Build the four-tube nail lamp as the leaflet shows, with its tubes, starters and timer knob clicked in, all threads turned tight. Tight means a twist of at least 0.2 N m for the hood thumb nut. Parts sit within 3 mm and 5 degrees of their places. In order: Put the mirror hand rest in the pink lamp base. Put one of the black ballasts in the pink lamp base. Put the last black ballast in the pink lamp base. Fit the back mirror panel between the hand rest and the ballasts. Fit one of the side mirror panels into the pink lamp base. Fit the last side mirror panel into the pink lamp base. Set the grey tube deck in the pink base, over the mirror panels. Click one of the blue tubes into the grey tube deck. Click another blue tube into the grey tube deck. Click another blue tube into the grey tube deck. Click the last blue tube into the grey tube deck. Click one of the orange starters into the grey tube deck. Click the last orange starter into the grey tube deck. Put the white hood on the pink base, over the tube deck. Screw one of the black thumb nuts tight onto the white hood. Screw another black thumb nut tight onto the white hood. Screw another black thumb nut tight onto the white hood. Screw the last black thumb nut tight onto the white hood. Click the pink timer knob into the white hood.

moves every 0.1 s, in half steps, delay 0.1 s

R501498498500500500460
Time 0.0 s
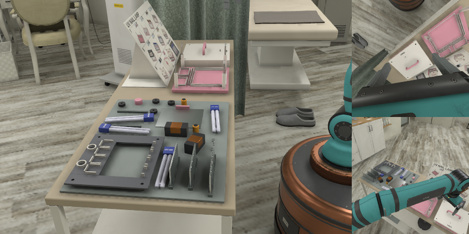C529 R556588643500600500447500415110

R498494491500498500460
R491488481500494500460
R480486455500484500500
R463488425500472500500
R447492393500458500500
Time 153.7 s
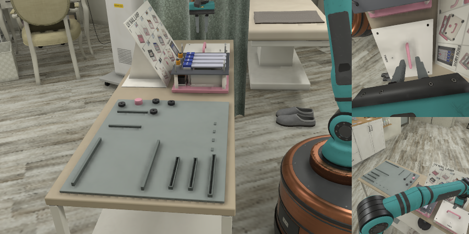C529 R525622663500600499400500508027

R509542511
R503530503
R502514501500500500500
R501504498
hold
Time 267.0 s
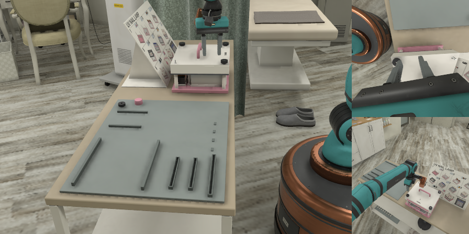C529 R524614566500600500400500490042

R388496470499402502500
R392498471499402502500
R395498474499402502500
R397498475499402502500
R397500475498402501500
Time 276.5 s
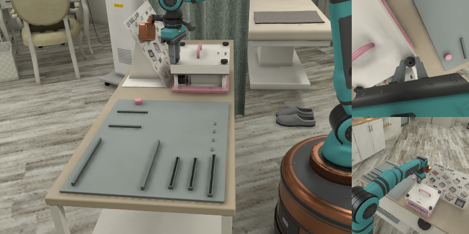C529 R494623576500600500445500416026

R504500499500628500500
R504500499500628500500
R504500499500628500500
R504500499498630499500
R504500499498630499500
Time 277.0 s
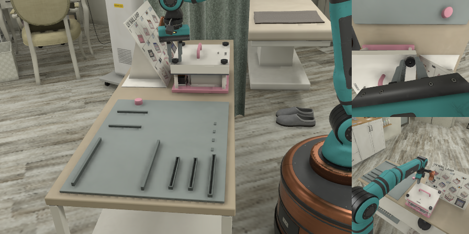C529 R494623576500600500400500501026

R504500499498630499500
R502500499499628498500
R502500499499628498500
R502500499498630499500
R502500499498622499500
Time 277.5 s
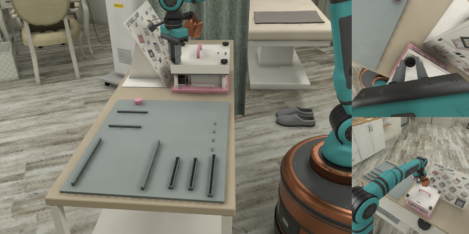C529 R494623576500600500448500585026

R502500499498584499500
R502498499498542499500
hold
hold
hold
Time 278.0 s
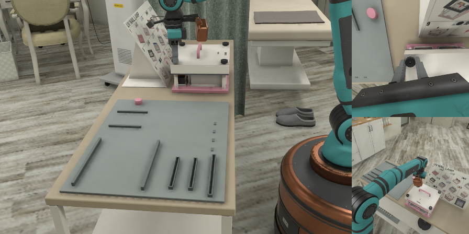C529 R494623576500600500493500600026

R502498499498488499510
R502498499498470499500
R502496501500434500500
R504496501499400502500
R504496501499376502500
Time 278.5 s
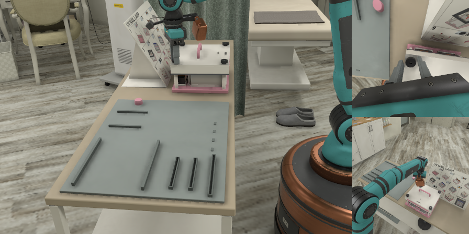C529 R494623576500600500468500595036

R504498501500368500500
R502498501502368501500
R502498501502368501500
R502496501499368502500
R502496501499368502500
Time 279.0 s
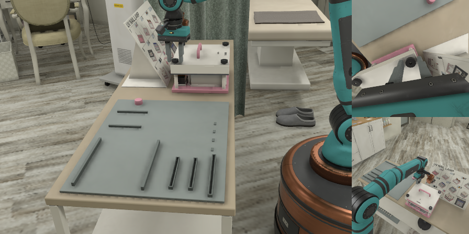C529 R494623576500600500402500522036

R502496501499368502500
R502498501499368502500
R504498501500368500500
R504498501500368500500
R502496501499368502500
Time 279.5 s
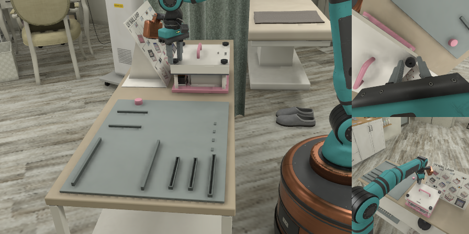C529 R494623576501600500432500427036

R502496501499368502500
R502496501499368502500
R504498501499368502500
R502498501500368500500
R502498501500368500500
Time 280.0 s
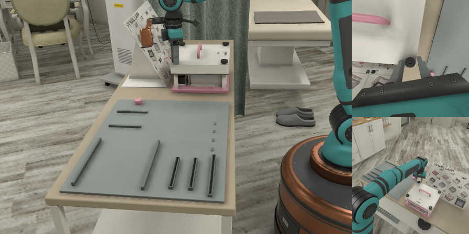C529 R494623576500600500529500404036

R502496501500368500500
R504496501500368500500
R504496501500368500500
R502498501500368500500
R502498501500368500500
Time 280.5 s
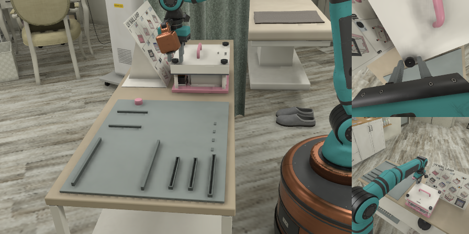C529 R494623576500600500597500477036

R502498501500374500500
R502498501500414500500
R502498501500458500500
hold
hold
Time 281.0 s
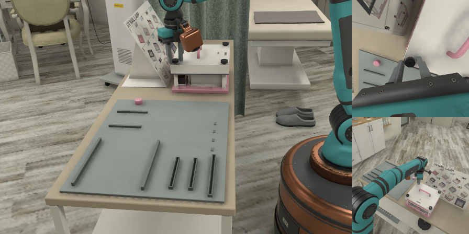C529 R494623576500600500589500545036

hold
R502496501500512500465
R502496501500528500500
R502496501500564500500
R504496501500594500500
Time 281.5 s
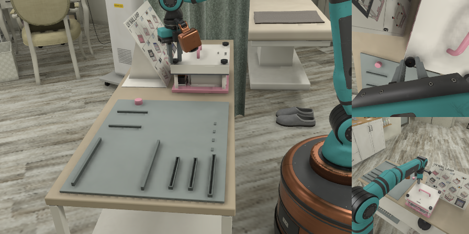C529 R494623576500600500594500535026

R504496501498616499500
R504496501498622499500
R504496501500622500500
R504496501500622500500
R504496499500622500500
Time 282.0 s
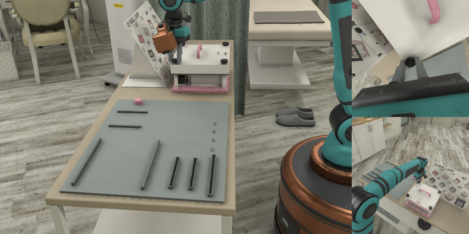C529 R494623576500600500586500449025

R504496499500622500500
R504496499500622500500
R504496499500622500500
R504496499500622500500
R504496499500622500500
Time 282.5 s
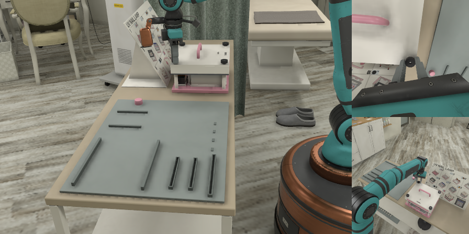C529 R494623576500600500507500400025

R504496499500622500500
R504496499498624499500
R504496499498624499500
R504496499498622499500
R504496499501622498500
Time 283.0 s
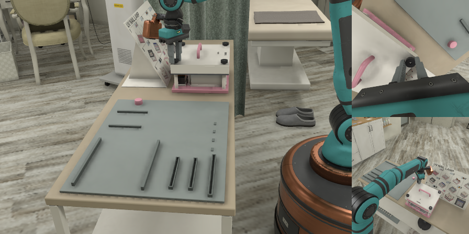C529 R494623576500600500422499438025

R502496501501622498500
R504496501501622498500
R504496501499622498500
R504496501499622498500
R504496501499622498500
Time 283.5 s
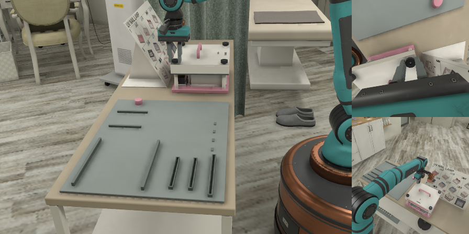C529 R494623576499600500404499529024

R504496501501622498500
R504496501499622498500
R504496499498622499500
R504496499498616499500
R506496500498580499500
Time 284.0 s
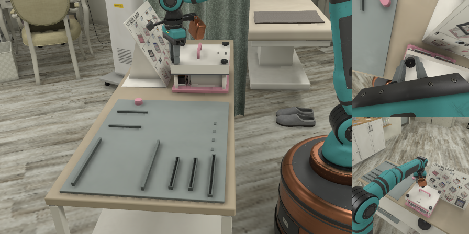C529 R493623576499600500469500595024

hold
R506496500499510498500
hold
hold
R502496501500500500500
hold
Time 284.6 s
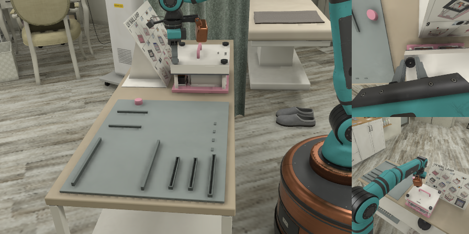C529 R493623576499600500495500600024

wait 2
R504496499498486499511
R506496500498470499500
R506496500500436500500
R504498501500406500500
R502498501502384501500
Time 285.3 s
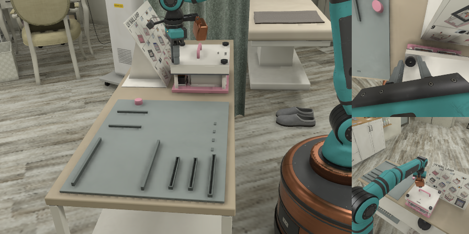C529 R494623576500600500470500595035

R502498501500378500500
R502496501502378501500
R502496501500378500500
R502498501499378502500
R502498501499378502500
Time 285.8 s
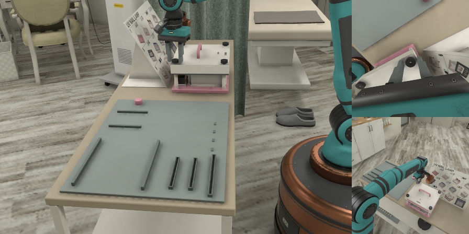C529 R494623576500600500405501531035

R504498501499380502500
R504496501502380501500
R504496501502378501500
R502496499499378502500
R502498501499378502500
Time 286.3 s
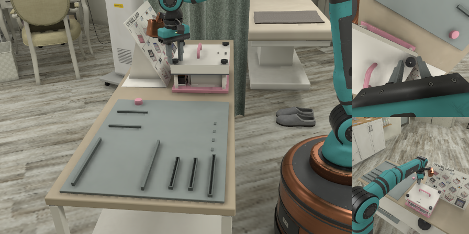C529 R494623576500600500420501440035

R502498501499378502500
R502498501500378500500
R502496501500378500500
R502496501500380500500
R504496501499380502500
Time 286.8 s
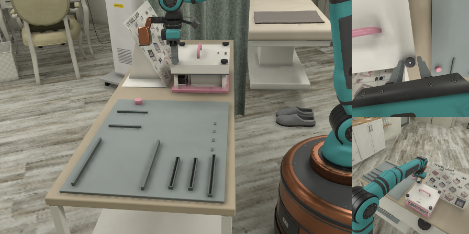C529 R494623576500600500503500400035

R504498501500378500500
R504498501500378500500
R502498501500378500500
R502496501498378499500
R502496501500378500500
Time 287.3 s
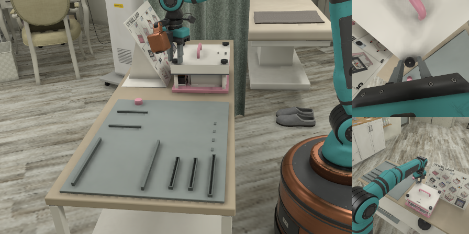C529 R494623576500600500584500445035

R502498501500386500500
R502498501500422500500
R502498501500462500500
hold
hold
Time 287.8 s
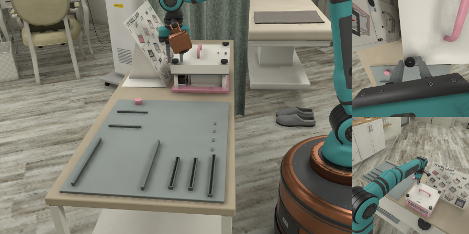C529 R494623576500600500600500506035

hold
R502496501500512500465
R502496501500528500500
R502498501500564500500
R504498501498594499500
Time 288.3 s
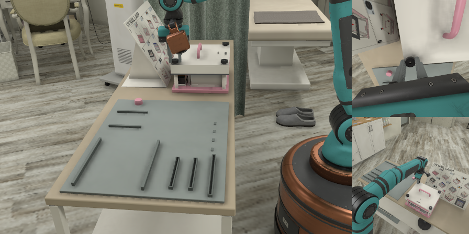C529 R494623576500600500600500496024

R504498501498616499500
R504498501500620500500
R504498501500622500500
R504498501500622500500
R504498499500622500500
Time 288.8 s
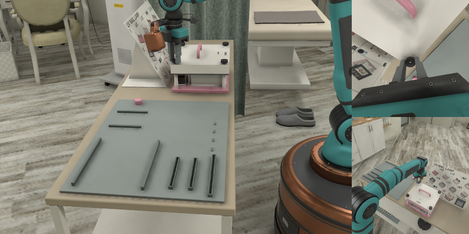C529 R494623576500600500559500419024

R504498499500622500500
R504498499500622500500
R504498499500622500500
R504498499498622499500
R504498499498622499500
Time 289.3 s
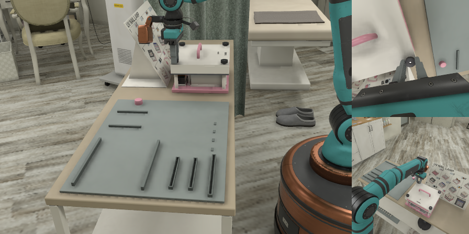C529 R494623576500600500468500405024

R504498499498622499500
R504498499498622499500
R504498499498622499500
R504498499498622499500
R504498499498622499500
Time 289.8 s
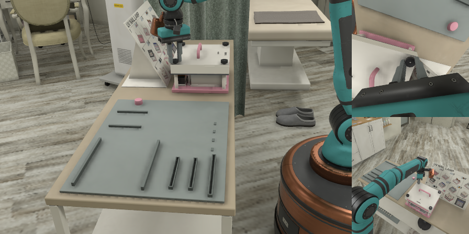C529 R494623576500600500404500472024

R504498499498622499500
R504498499498622499500
R504498499498622499500
R502498499498622499500
R502498499498622499500
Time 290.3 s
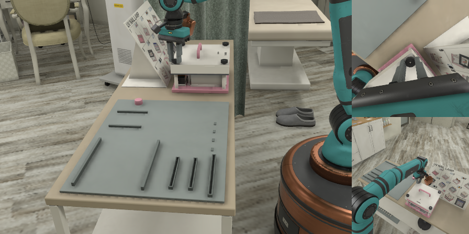C529 R494623576500600500422500563024

R502498499498622499500
R502498499498614499500
R502498499498580499500
hold
hold
